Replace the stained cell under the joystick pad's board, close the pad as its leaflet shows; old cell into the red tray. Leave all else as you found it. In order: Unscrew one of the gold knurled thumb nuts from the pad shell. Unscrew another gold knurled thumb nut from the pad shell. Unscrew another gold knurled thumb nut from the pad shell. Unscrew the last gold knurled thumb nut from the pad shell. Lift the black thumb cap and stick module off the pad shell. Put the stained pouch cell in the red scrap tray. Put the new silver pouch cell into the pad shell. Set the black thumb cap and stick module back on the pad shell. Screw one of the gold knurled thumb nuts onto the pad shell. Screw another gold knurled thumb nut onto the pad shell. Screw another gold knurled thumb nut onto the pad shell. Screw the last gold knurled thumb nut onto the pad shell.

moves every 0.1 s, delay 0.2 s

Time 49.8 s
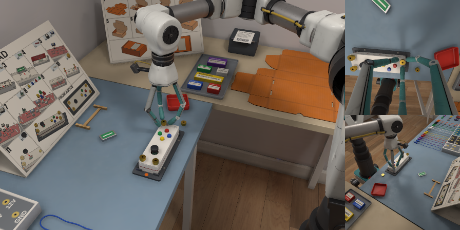C538 R493653438500600500585500552025t500481699i517510699m484509699e561581495

R501499498500585500500
R501499498500585500500
R500499498500586500500
R500498499500586499500e500499500
R500498499500586499500
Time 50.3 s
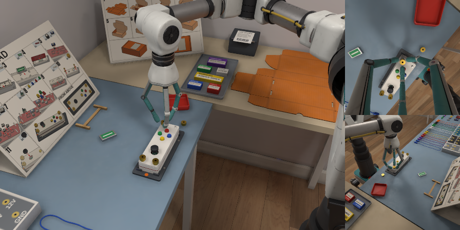C538 R493653438499600500584500446025t500481699i517510699m484509699e561581495

R501499499500585499500
R501500499500585500500
R501500499500585500500
R500501499500582500500t500502500i498499500m502499500e502500501
R500501498500561500500t500504500i497498500m504498500
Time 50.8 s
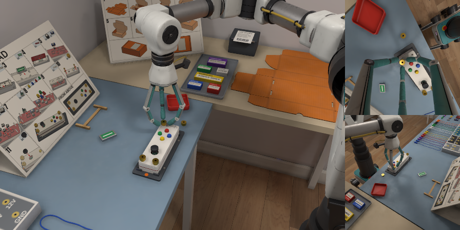C538 R493654438500600500489500401025t500481699i517510699m484509699e561581495

R500502498500538500500t500504500i497498500
Rt500504500i497498500m504498500
R501501499500503500500t500504500i497498500m503498500
R501500499500478500500t500499500i497498500
R501499499500452500500t500503499i496498499m504497499
